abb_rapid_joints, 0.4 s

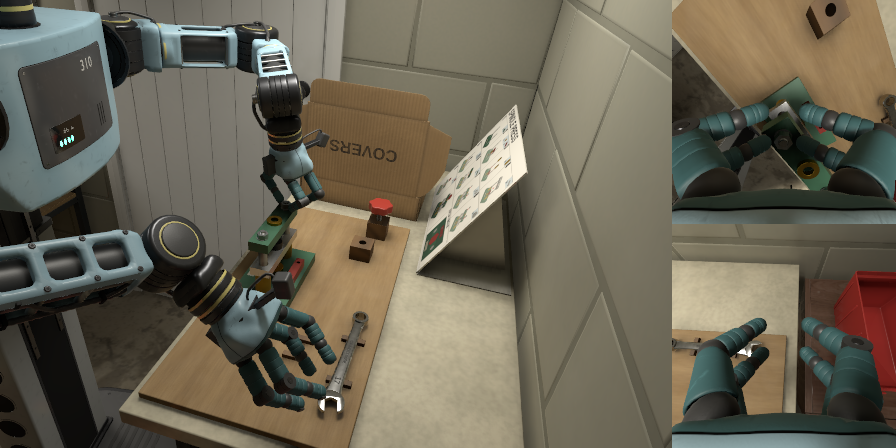R joints 91 74 -110 128 -153 59 -6, 530 -288 992, 76 -9 -65, -12 -99 0, 35, tips 19 -25 131, 19 26 131, -19 26 131, -19 -25 131. L joints 88 37 -91 111 -101 93 30, 443 114 991, 12 11 -99, 71 -71 1, 25, tips 19 21 109, 19 -21 109, -19 -21 109, -19 21 109. Torso joints 739. Base. Camera 563 -669 1443, -4 85 -52, 99 9 7
T_ROB_R: MoveAbsJ [91.4,74.2,-110.2,128.0,-153.4,58.8,-6.3], vmax, fine, tool0;
T_ROB_R: g_MoveTo 34.7;
T_ROB_R: Set_thumb [18.5,-25.3,131.0];
T_ROB_R: Set_index [18.6,25.6,131.3];
T_ROB_R: Set_middle [-18.6,26.0,131.4];
T_ROB_R: Set_ring [-18.6,-25.4,131.2];
T_ROB_L: MoveAbsJ [88.2,36.6,-91.3,111.5,-100.9,92.6,29.9], vmax, fine, tool0;
T_ROB_L: g_MoveTo 25.0;
T_ROB_L: Set_thumb [18.6,20.5,109.1];
T_ROB_L: Set_index [18.6,-20.7,109.3];
T_ROB_L: Set_middle [-18.6,-20.6,109.2];
T_ROB_L: Set_ring [-18.6,20.5,109.2];
Set_torso [739.4];
Set_base [0.0,0.0,0.0];

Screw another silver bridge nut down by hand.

T_ROB_R: MoveAbsJ [91.4,74.2,-110.2,128.0,-153.3,58.8,-6.3], vmax, fine, tool0;
T_ROB_R: g_MoveTo 35.2;
T_ROB_R: Set_thumb [18.5,-25.9,131.5];
T_ROB_R: Set_index [18.6,26.8,131.5];
T_ROB_R: Set_middle [-18.6,26.7,131.6];
T_ROB_R: Set_ring [-18.6,-25.3,131.3];
T_ROB_L: MoveAbsJ [85.1,33.9,-87.9,106.3,-93.7,100.4,92.3], vmax, fine, tool0;
T_ROB_L: g_MoveTo 24.9;
T_ROB_L: Set_thumb [18.6,20.6,109.3];
T_ROB_L: Set_index [18.6,-20.8,109.4];
T_ROB_L: Set_middle [-18.6,-20.7,109.5];
T_ROB_L: Set_ring [-18.6,20.4,109.3];
